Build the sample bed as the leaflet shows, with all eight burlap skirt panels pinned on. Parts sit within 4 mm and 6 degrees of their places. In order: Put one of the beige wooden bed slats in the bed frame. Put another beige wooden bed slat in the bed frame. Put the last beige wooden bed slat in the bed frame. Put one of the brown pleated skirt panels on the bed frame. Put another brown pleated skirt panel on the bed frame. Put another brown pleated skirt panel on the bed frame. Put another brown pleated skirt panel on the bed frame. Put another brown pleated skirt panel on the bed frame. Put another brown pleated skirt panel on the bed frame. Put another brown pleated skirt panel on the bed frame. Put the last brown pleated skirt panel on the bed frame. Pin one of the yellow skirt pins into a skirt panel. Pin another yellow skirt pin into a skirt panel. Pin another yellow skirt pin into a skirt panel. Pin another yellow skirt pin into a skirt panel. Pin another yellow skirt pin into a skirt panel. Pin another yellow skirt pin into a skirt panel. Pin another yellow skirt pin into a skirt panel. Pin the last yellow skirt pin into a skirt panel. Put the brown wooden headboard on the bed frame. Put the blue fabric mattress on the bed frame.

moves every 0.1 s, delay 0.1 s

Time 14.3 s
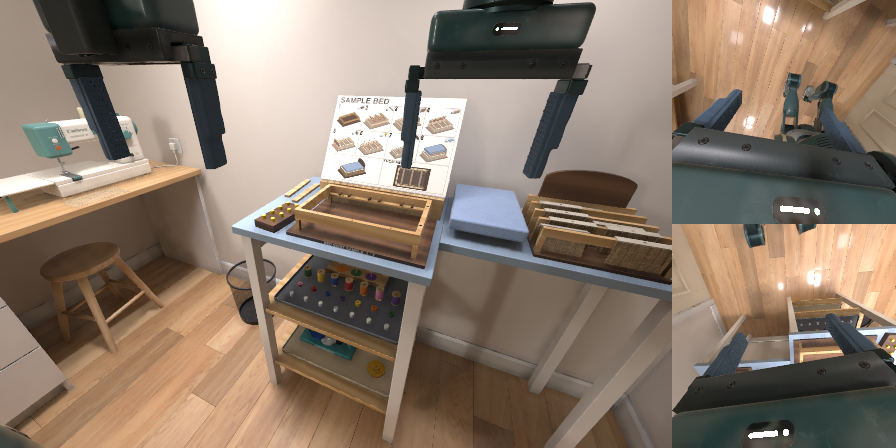C529 R534520318500600499404500526110e575479257 L456516316501600500596499473110e400486273 E516529

hold
R500498500 L500498500
R500492500e500492500 L500492500e500492500
R500485500e500484500 L500485500e500484500
R500478500e500479500 L500478500e500478500
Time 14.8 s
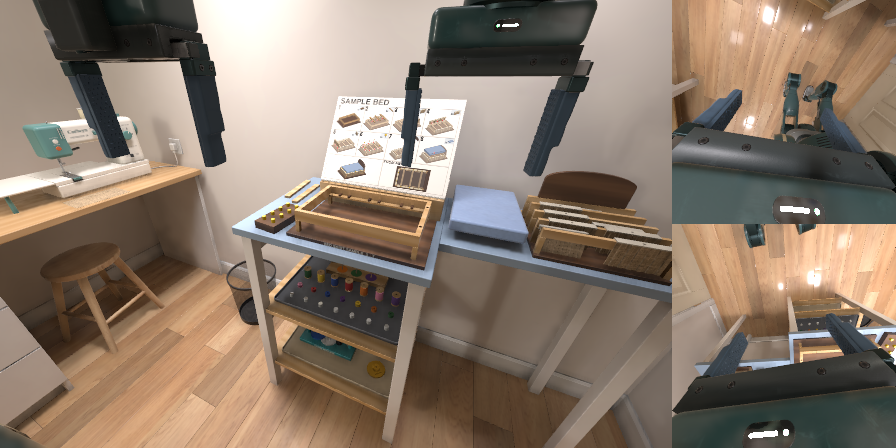C529 R534519318500600499404500526110e575480257 L456516316501600500596499473110e400487273 E516529

R500474500e499478500 L500474500e502477500
R500474500e498478500 L500474500e502477500
R500477500e499479500 L500477500e501478500
R500479500e500479500 L500479500e500479500
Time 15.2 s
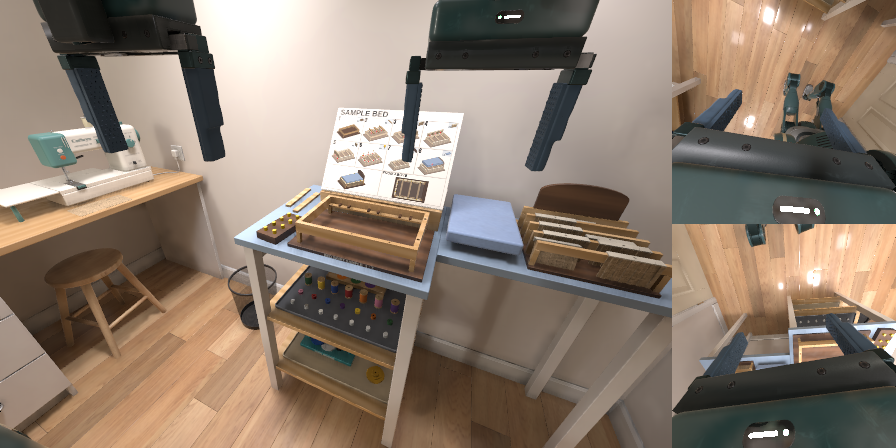C529 R534518318500600499404500526110e575480257 L456514316501600500596500473110e401487273 E516529

R500480500e501479500 L500480500e499479500
R500480500e501479500 L500480500e499479500
R500480500e501479500 L500480500e499479500
R500479500e500479500 L500479500e500479500
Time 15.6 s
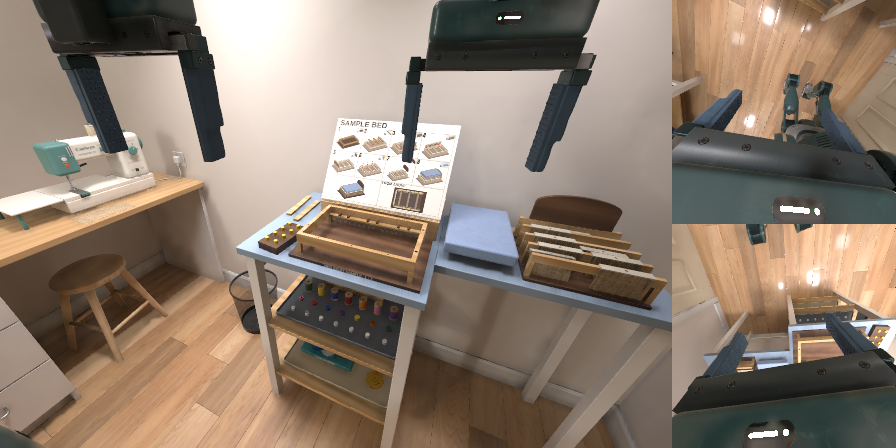C529 R534518318500600499404500526110e575480257 L456514316501600500596499473110e401487273 E516529

R500479500e500479500 L500480500e500479500
R500483500e501479500 L500484500e498480500
R500491500e502485500 L500491500e498487501
hold
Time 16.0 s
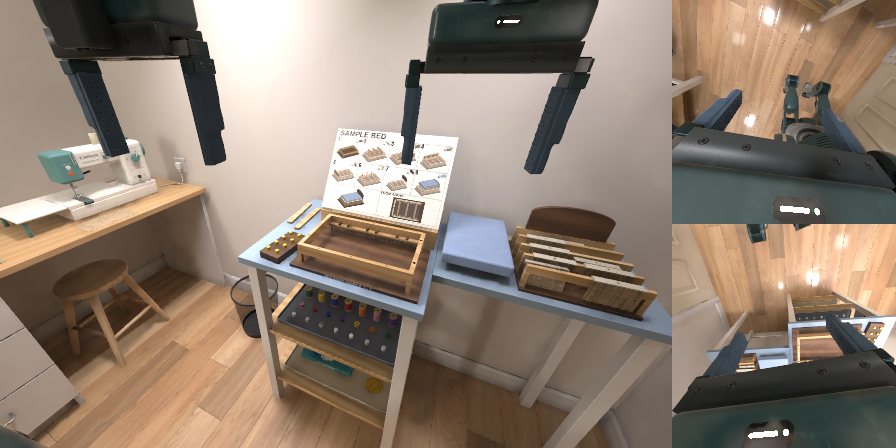C529 R534519318500600500404500526110e575480257 L456516316501600500596499473110e400487273 E516529

hold
hold
hold
hold
hold
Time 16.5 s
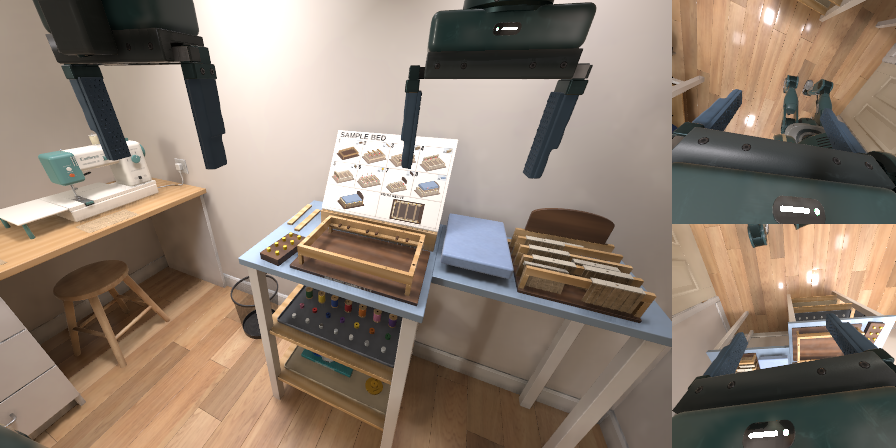C529 R534520318500600499404500527110e575479257 L456516316501600500596499473110e400486273 E516529

L502500499500499498500
R500500500 L505500498499496495500
L507501497498494492500e496501496
L510500497497492489500e495502494
L514499496496489486500e493503493
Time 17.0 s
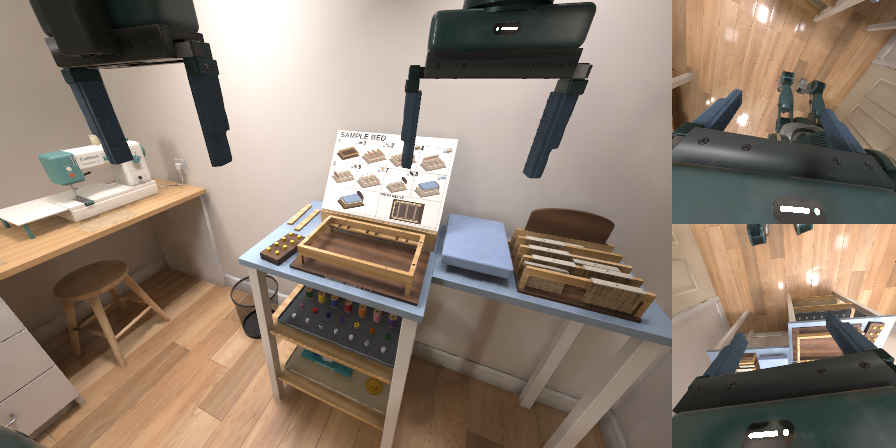C529 R534520318500600499404500526110e575479257 L457516315507600499597493477110e399487272 E516529

L517497495494486482500e490505492
L520494494492483479500e488506490
L522489495490481476500e487508489
L523484496488478473500e486510489
